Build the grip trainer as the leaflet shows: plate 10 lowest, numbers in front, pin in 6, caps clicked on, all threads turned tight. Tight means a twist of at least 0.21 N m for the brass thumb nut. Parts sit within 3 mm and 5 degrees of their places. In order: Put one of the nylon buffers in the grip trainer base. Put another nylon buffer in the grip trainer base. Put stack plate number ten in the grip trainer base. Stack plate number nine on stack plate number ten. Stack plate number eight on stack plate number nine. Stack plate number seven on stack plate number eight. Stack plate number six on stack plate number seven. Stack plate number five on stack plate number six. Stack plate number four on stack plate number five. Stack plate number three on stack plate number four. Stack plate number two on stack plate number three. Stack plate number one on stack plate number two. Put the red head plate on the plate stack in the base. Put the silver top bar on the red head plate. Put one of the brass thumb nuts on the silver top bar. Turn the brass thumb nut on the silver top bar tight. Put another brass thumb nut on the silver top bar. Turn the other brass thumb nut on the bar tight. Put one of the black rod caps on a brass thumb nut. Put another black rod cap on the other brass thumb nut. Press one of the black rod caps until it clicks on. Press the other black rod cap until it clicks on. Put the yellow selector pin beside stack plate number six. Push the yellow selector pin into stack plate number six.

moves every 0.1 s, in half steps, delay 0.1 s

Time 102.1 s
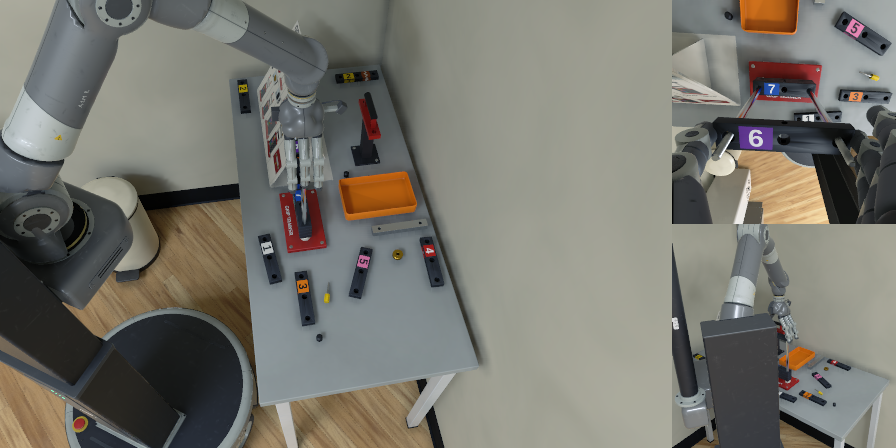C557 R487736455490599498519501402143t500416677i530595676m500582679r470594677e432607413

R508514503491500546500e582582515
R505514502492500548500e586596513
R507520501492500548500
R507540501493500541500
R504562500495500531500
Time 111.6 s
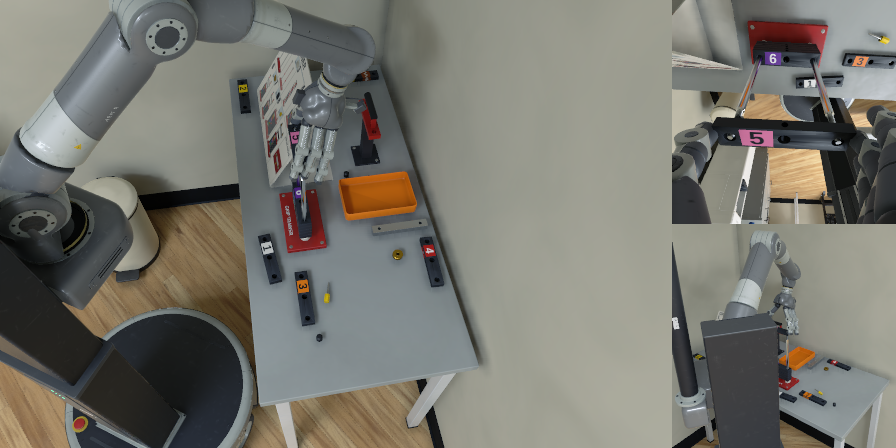C557 R488730455464593493519500402143t500416676i530595677m500582678r470595676e442616414

R502534499498500510500
R503526501497500521500
R505528502495500531500
R504538500494500534500
R503564501495500527500
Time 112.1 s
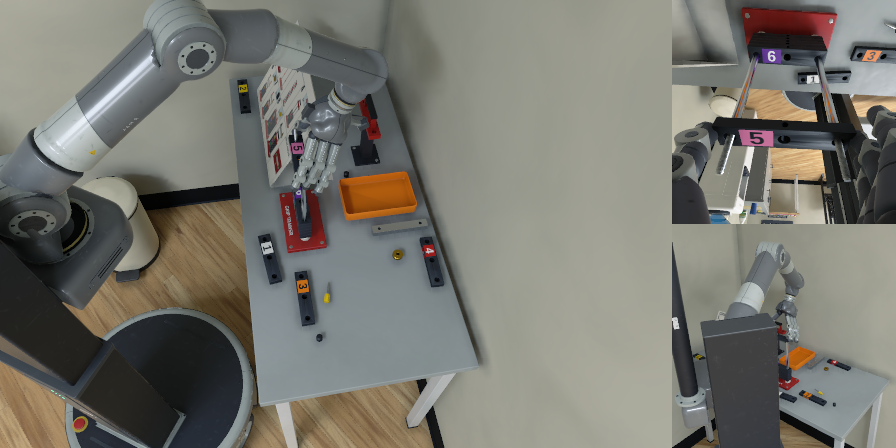C557 R488739455447585490519501402143t500416676i530595677m500582678r470595676e453634418

R503596501
R500614500500500504500e530582508
R500618500e525582506
R500610500e517576508
R500590500e515566504
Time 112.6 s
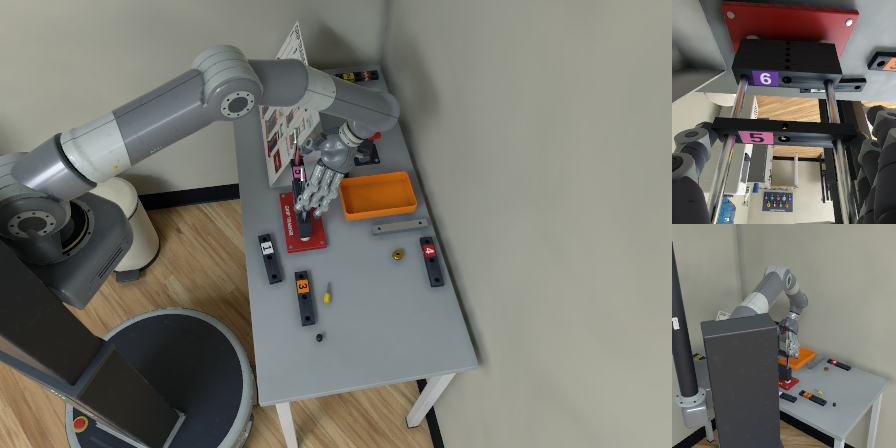C557 R489767455440579489519501402143t500416676i530595677m500582678r470595676e461658421

R499562498e510546502
R499532498
R498514501t500518504m500471505
Rt500500501m500500501
R500504500t500498500m500501500
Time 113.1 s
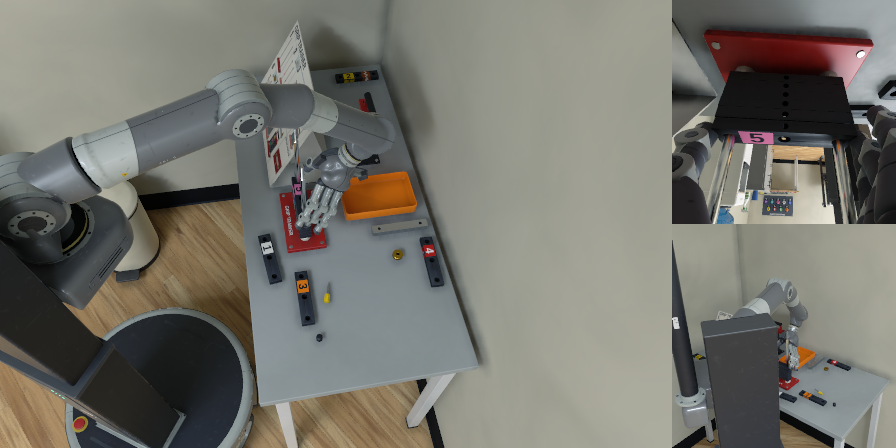C557 R488779455440579489519501402144t500416676i530595677m500583678r470595676e463665422

Rt500497500m500502500
Rt500497500m500502500
Rt500493500i500509496m500505501r500509496
Ri500517491r500517491
Rt500497500i500517490m500503500r500519489
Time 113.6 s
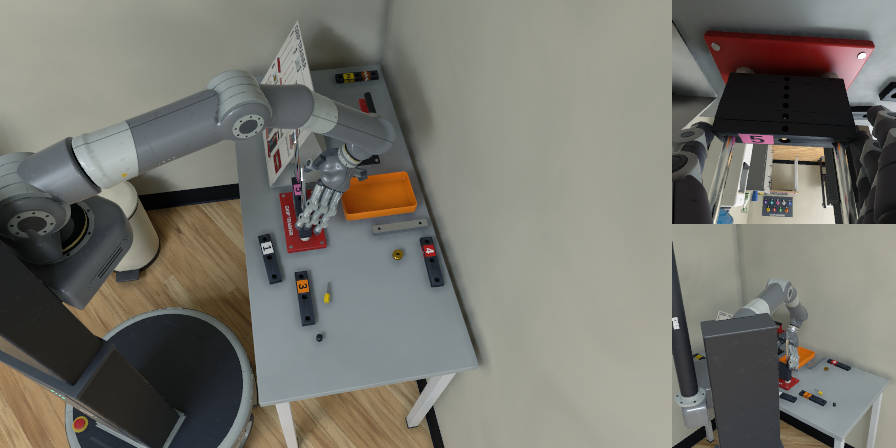C557 R489779455440579489519501402152t500408676i530599675m500589678r470599675e463666422

R504494500i500514491r500515490
R512486501499500498500i500512491r500512491
R530480497501500493500i500511491r500510491
R550480490502502486500i500506495r500508493
R574488479504502476500i500505496
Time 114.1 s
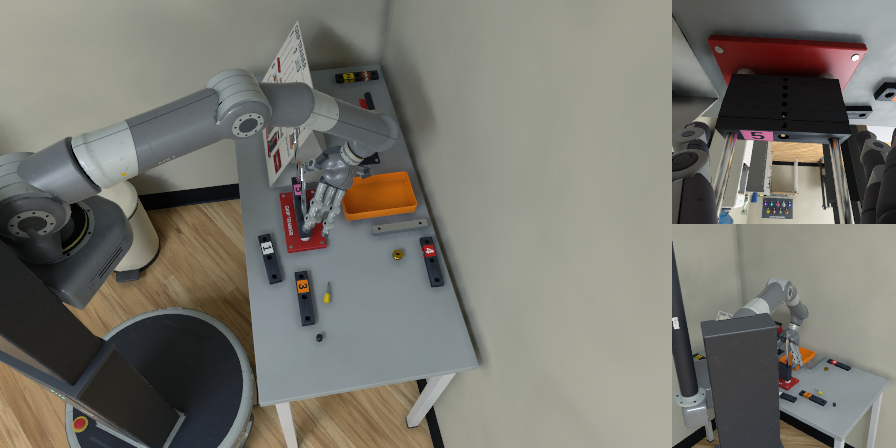C557 R493776455443582489519501402152t500407676i530619662m500591678r470621660e463664421

R591502468506500466500i500505496
R600514460507502459500
R605518455509502454500
R607520454509502454500e507466463
R608522456508502452500i500501499e508474465
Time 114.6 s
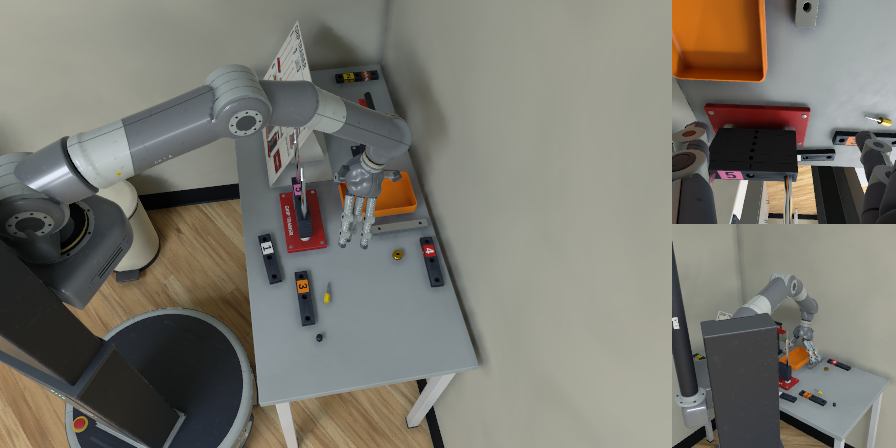C557 R521779445474597496518501402152t500408676i530624658m500591678r470624657e465656413

R608524456508502452500e505480469
R608522456508502452500e505488473
R607522454508502450500e509496476
R607524454508504450500e511508477
R603526456507504453500
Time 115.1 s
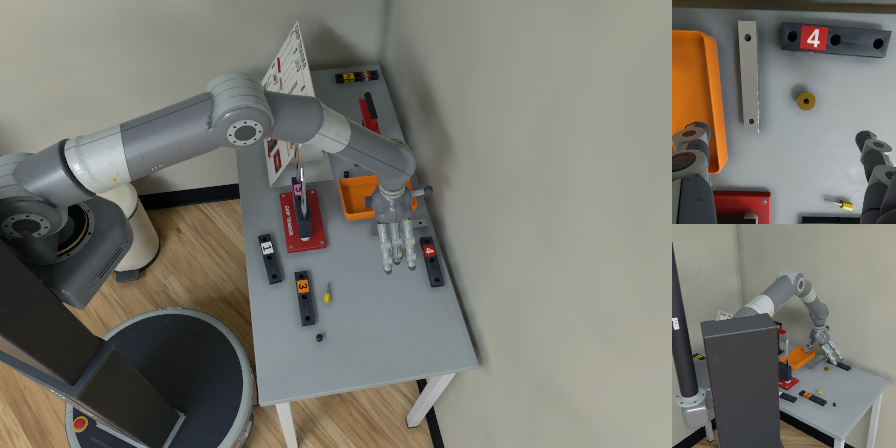C557 R551785433517598503516500401152t500408676i530625657m500591678r470624657e467656405

R596524459506502455500
R580520467506500462500
R557514475504500471500
R531508486503502483500
R513502499
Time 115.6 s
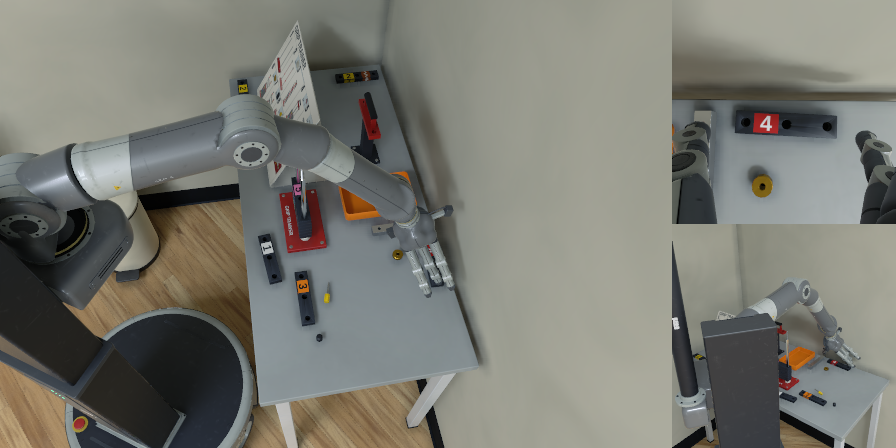C557 R574790424548588507515500401152t500408676i530625657m500591678r470624657e470663402

hold
hold
hold
R497512499
R497526499
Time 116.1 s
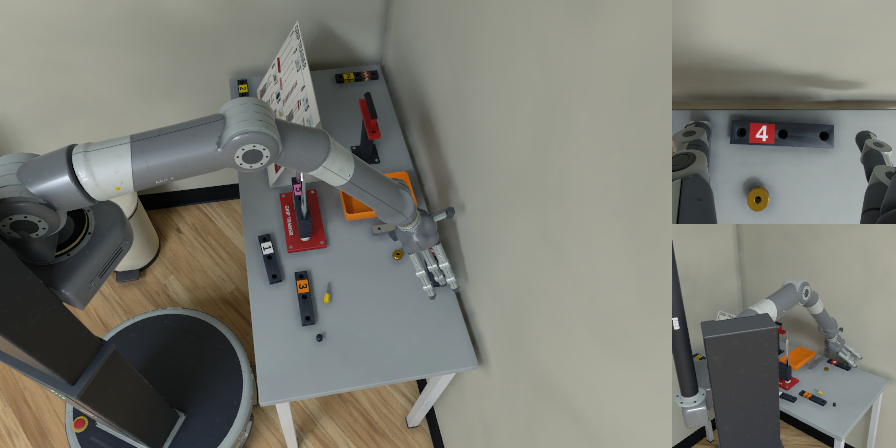C557 R574791424549587507514500401152t500408676i530625657m500591678r470624657e470664402

R497542499
R500548500499500498500
R500544500
R498532501
R498520501
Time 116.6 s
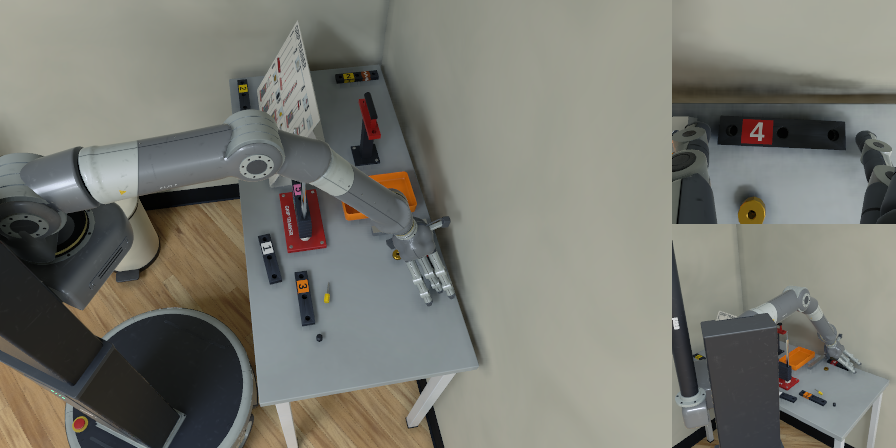C557 R574802424550587507515500401152t500408676i530625657m500591678r470624657e471674403

R500512500
hold
hold
hold
Rt500504500m500495500
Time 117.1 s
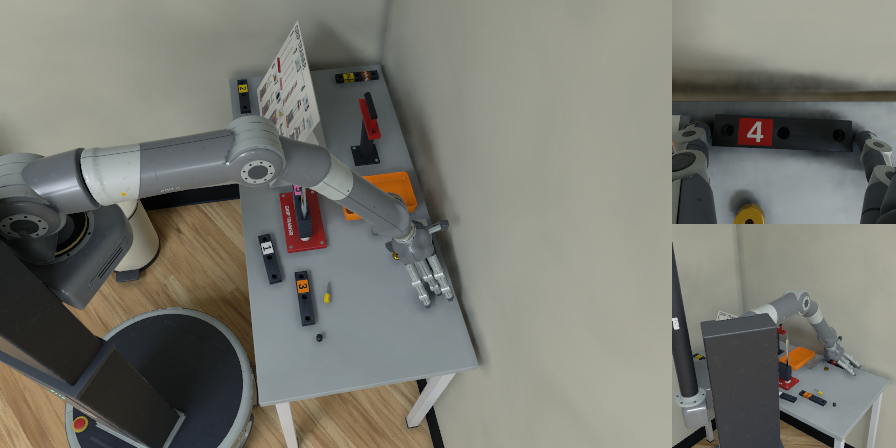C557 R574804424550586507515500401152t500407676i530625657m500591678r470624657e471675403

Rt500512500m500488500
Rm500488500
Rt500508502i500499501m500490503r500499501
R499506498t500518506i500495504m500471507r500494505
Rt500531507i500493506m500450505r500493506
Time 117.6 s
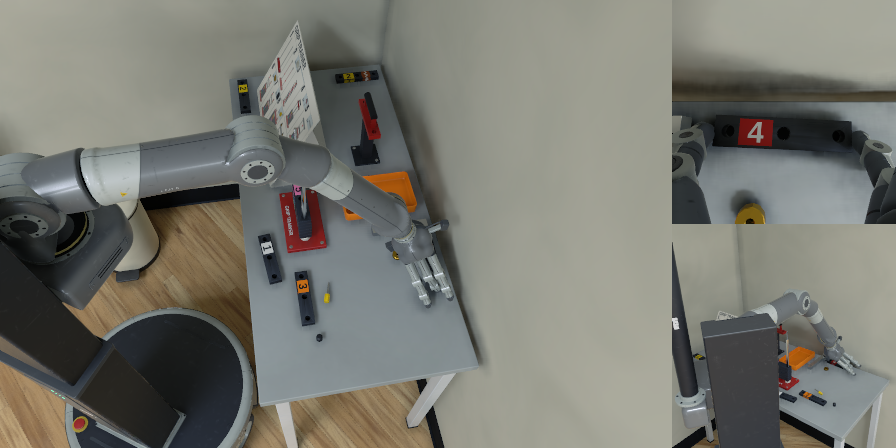C557 R574803424550586507514500401146t500414676i530624658m500582679r470623658e471675404

Rt500536507i500493506m500443503r500492506
Rt500537505i500492506m500443501r500492506
Ri500492506r500492506
Ri500492506r500492505
Ri500492505r500492505
